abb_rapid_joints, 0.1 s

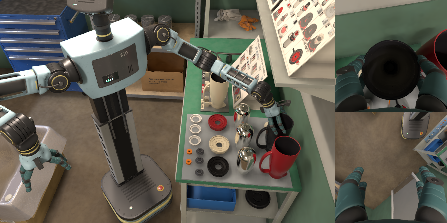R joints 8 106 3 111 -71 95 111, 381 -418 496, 0 0 -100, 0 100 0, 112, tips 19 -66 131, 19 66 131, -19 66 131, -19 -66 131. L joints 27 46 -14 61 -150 56 -60, 579 581 223, 46 34 -82, 59 -81 0, 103, tips 20 59 131, 19 -60 131, -19 -59 131, -19 59 131. Torso joints 913. Base. Camera 1029 -362 1284, -58 38 -72, 58 81 -4
T_ROB_R: MoveAbsJ [8.3,105.8,3.1,110.5,-71.1,95.0,110.7], vmax, fine, tool0;
T_ROB_R: g_MoveTo 111.7;
T_ROB_R: Set_thumb [18.6,-65.9,131.2];
T_ROB_R: Set_index [18.6,65.7,131.2];
T_ROB_R: Set_middle [-18.6,65.7,131.2];
T_ROB_R: Set_ring [-18.6,-65.7,131.2];
T_ROB_L: MoveAbsJ [27.2,45.7,-14.0,61.0,-149.9,56.1,-60.0], vmax, fine, tool0;
T_ROB_L: g_MoveTo 102.7;
T_ROB_L: Set_thumb [20.0,59.2,130.9];
T_ROB_L: Set_index [18.6,-59.6,131.3];
T_ROB_L: Set_middle [-18.6,-59.0,131.3];
T_ROB_L: Set_ring [-18.6,59.0,131.3];
Set_torso [913.0];
Set_base [0.0,0.0,0.0];

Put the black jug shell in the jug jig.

T_ROB_R: MoveAbsJ [9.0,105.6,2.6,110.7,-71.2,95.3,110.7], vmax, fine, tool0;
T_ROB_L: MoveAbsJ [26.3,48.3,-12.9,66.2,-148.7,60.1,-58.8], vmax, fine, tool0;
T_ROB_L: g_MoveTo 87.9;
T_ROB_L: Set_thumb [18.9,28.7,132.7];
T_ROB_L: Set_index [18.6,-10.6,129.3];
T_ROB_L: Set_middle [-18.6,-9.8,128.8];
T_ROB_L: Set_ring [-18.6,11.5,129.8];
